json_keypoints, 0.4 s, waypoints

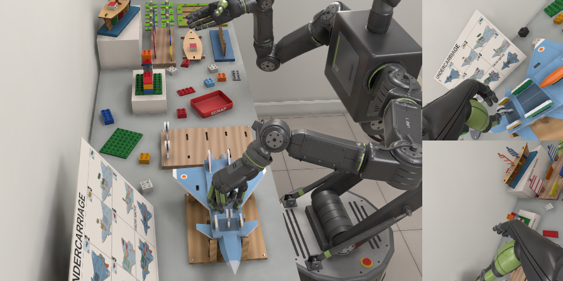R 507 -231 344, 73 68 2, 63 -66 -40, 96, tips 15 -12 123, 21 106 124, 4 106 125, -13 107 122, -28 104 102. L 548 428 171, 1 20 -98, -100 5 0, 22, tips 15 -28 124, 24 -65 126, 6 -65 125, -10 -40 64, -22 -39 58. Base. Camera 743 1230 1081, -14 -75 -65, -99 17 2
{"right": {"points": [419.6, -313.0, 341.5, 470.4, -192.6, 367.6, 543.8, -269.3, 320.9], "thumb": [14.9, -12.0, 123.1], "index": [21.1, 105.6, 124.2], "middle": [3.9, 106.3, 125.3], "ring": [-12.6, 106.7, 121.6], "little": [-28.1, 104.4, 102.2]}, "left": {"points": [547.5, 404.4, 289.0, 527.2, 429.0, 171.5, 569.1, 427.0, 171.3], "thumb": [15.1, -28.2, 124.4], "index": [23.6, -65.2, 125.7], "middle": [5.9, -65.2, 125.3], "ring": [-9.8, -40.0, 64.2], "little": [-21.6, -39.0, 58.1]}, "base": [0.0, 0.0, 0.000]}

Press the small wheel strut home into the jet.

{"right": {"points": [419.2, -312.8, 341.5, 470.0, -192.4, 367.9, 543.5, -269.1, 321.2]}, "left": {"points": [543.0, 411.9, 290.3, 532.4, 429.4, 171.4, 557.6, 427.5, 171.5], "thumb": [15.2, -36.1, 124.4], "index": [23.7, -54.4, 125.8], "middle": [5.9, -56.1, 125.4], "ring": [-9.8, -40.0, 65.4], "little": [-21.4, -39.0, 58.9]}, "base": [0.0, -0.2, 0.000]}
